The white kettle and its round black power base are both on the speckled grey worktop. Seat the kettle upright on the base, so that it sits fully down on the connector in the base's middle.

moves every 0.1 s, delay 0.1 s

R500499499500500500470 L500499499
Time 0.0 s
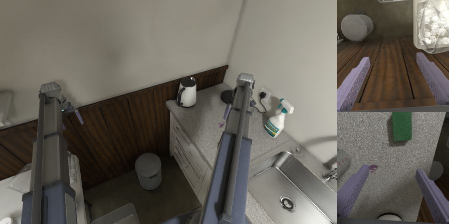C545 R591676414500600500410500456080e581613391 L371676396500600500410500456080e382613373

R496499502502502501500
R490498507504504502500
R480498516509508503500
R470496525515513505500
R460492534521518506500
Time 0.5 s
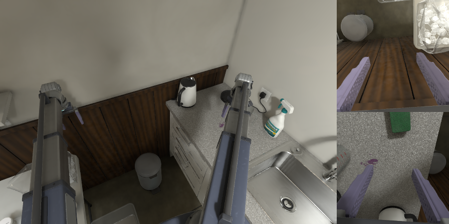C545 R586676418497600508407500463061e579613390 L371676396500600500410500456080e382613373

R453486540525521506500 L499499499
R449480545528524503500
R448474547529525501500
R449467547530525498500
R451462546530525496500
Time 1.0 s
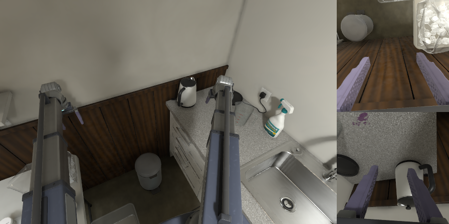C545 R563668439503587549400503501050e559613384 L371676396500600500410500456080e382613373

R452457544529525493500
R453454543528525491500
R454451541526524488500
R457449538524523487500
R458447537523523485500
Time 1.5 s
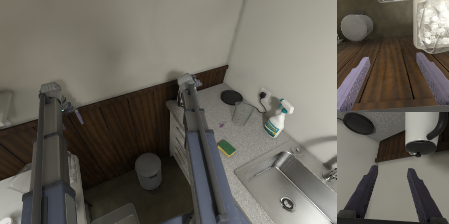C545 R541648460540555574410508543050e522613388 L371676396500600500410500456080e382613374

R458444536522525482500
R458441535520525480500
R461444531517524480500
R468452525514520483500
R477464516509515487500
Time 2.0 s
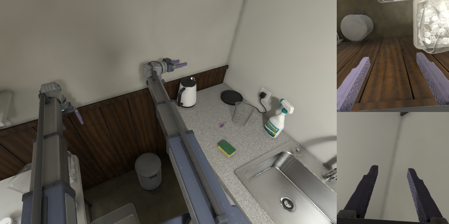C545 R520623477577514562436511576050e483613411 L371676396500600500410500456080e382613373

R487476509506510491500
R495487503
hold
hold
hold
hold
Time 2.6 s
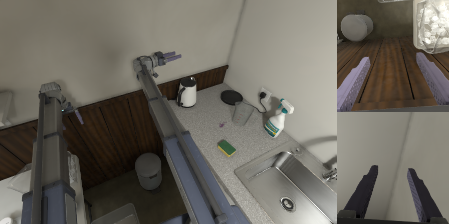C545 R515615481584502554446512584050e471613424 L371676396500600500410500456080e382613373

hold
hold
R502498498
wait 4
R501500499 L500501499
R501504499e500506501 L500504499e500506500
R501508499e500510501 L500509499e500510500
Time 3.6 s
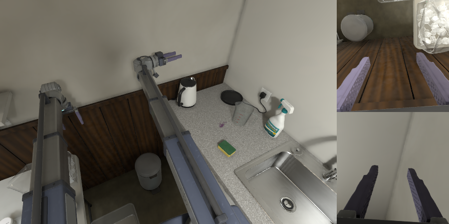C545 R515615481584502554446512584050e471613423 L371676396500600500410500457080e382613373

R500513499e499515501 L500513499e500515500
R500517499e499519501 L500518499e500519500
R500521499e499522501 L500522499e500522500
R500525498e499524501 L500525499e500524500
R500528498e499525501 L501528499e500525500
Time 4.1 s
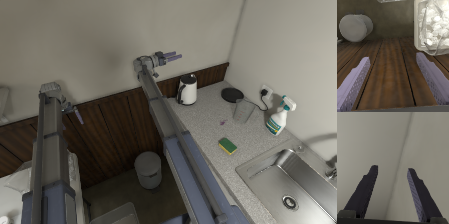C545 R515615481584502554446512584050e471613424 L371676396500600500410500456080e382613373

R500529499e500525501 L501529499e500525500
R501527499e500524501 L501529499e500524500
R501527499e500525501 L500530499e500525500
R501526499e500525501 L500529499e500525500
R500527499e499525501 L500531499e500525500
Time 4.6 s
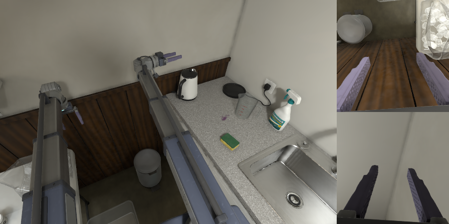C545 R516616481584503554446512584050e472613423 L371676396500600500410500456080e382613373

R500526499e499524501 L500530499e500524500
R500526499e499525501 L500530499e500525500
R500526499e499525501 L500530499e500525500
R500526499e499525501 L500531499e500525500
R500526498e500525500 L501531499e500525500
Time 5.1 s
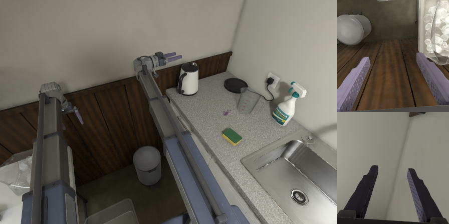C545 R515616481584504554446512584050e471613424 L371676396500600500410500456080e382613373

R501526498e500525500 L501531499e500525500
R501524499e500524501 L501529499e500524500
R501524499e500525501 L500529499e500525500
R500524499e499524501 L500529499e500524500
R500527499e499524501 L500530499e500524500
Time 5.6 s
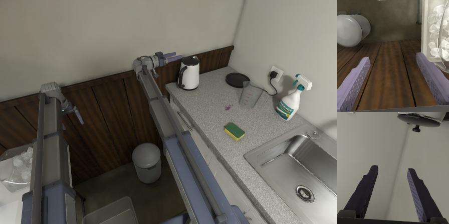C545 R516616481584503554446512584050e472615423 L371676396500600500410500456080e382615373

R500527499e499525501 L500530499e500525500
R500525499e499525501 L500529500e500525500
R500525499e500525501 L500530500e500525500
R500526499e500525501 L500530499e500525500
R500525499e500524501 L501529499e500524499
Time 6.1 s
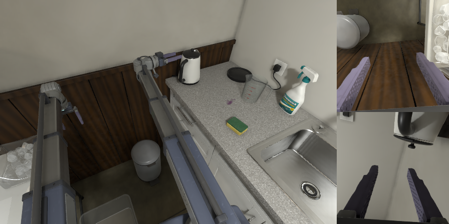C545 R515616481584503554446512584050e471613424 L371676396500600500410500456080e382613374

R501525499e500524501 L501530499e500524500
R501526499e500524501 L500530499e500524500
R501526499e500524501 L500530499e500524500
R500525499e499525501 L500529499e500525500
R500522499e499524501 L500526499e500524500
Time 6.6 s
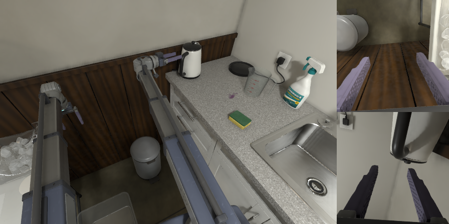C545 R516616481584504554446512583050e471613424 L371676396500600500410500456080e382613373

R500518499e499524501 L500522499e500524500
R500513499e499518501 L500517499e500518500
R500508499e499511501 L500510499e500511500
R500503499
hold
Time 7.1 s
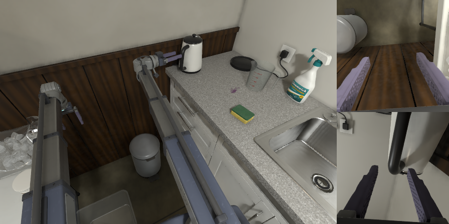C545 R515615481584502554446512584050e471614424 L371676396500600500410500456080e382614373

hold
L501499500
hold
hold
R505499501500500500481
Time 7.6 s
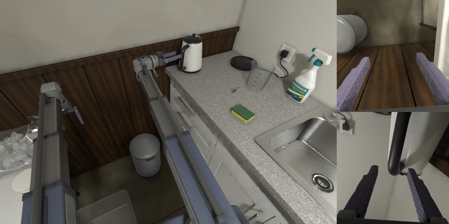C545 R515615481584502554446512584050e471613424 L371676396500600500410500456080e382613374

R510499505
R516499509 L500499499
R520499512
R523499513
R523499514
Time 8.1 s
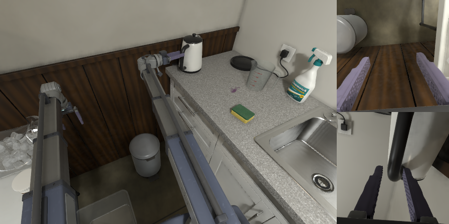C545 R522615485584502554447512584031e476613427 L371676396500600500410500456080e382613374

R522499513
R521499512
R516498509500500500500
R512498506
R505495502501500499500
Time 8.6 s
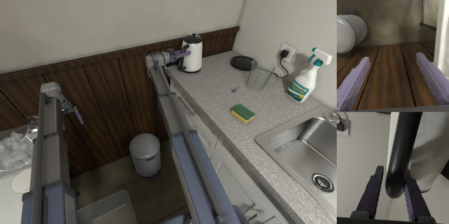C545 R531615491584502554447512584031e485613433 L371676396500600500410500456080e382613373

R502493500501500498500
R500491499502500497500
R500491499502500497469
hold
R500493497
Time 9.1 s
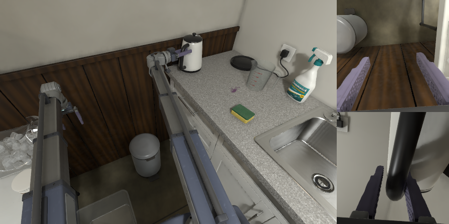C545 R532614491584499554447512584031e486613433 L371676396500600500410500456080e382613373

hold
hold
hold
hold
hold
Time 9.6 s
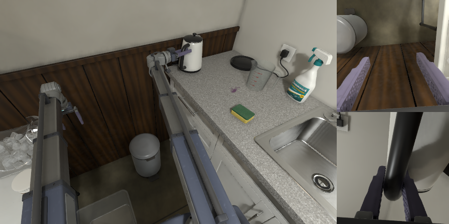C545 R532613491584499554447513584025e486613433 L371676396500600500410500456080e382613373

R499493498 L500496499
R499486498e500491500 L500489499e500491500
R499477498e500483500 L500480499e500483500
R500467498e500477501 L500472498e500477500
R500462498e500475501 L500471498e500475500
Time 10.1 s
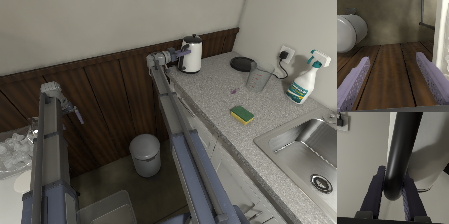C545 R532615491584501554447514584025e485615433 L371677396500600500410500456080e382615373

R500463498505500498500e500477501 L500474498e500477500
R500472498505500497500e500485501 L500482499e499485500
R500483498506500497500
R500490498
L499499498
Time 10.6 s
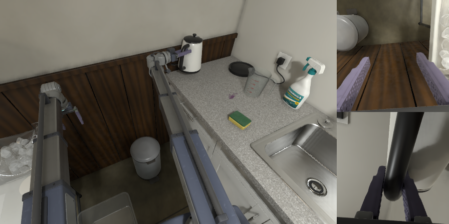C545 R532614491584500554447512584024e486613433 L372676396500600500410500456080e382613373

hold
hold
R506490496
R513489495505500497500
R525489492
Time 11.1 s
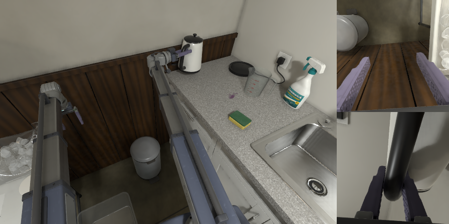C545 R533614491584500554447512584024e486613433 L371677396500600500410500456080e382613373

R535488490505501496500
R545488489505501496500
R552487490
R556487493505500496500
R557488495505500496500
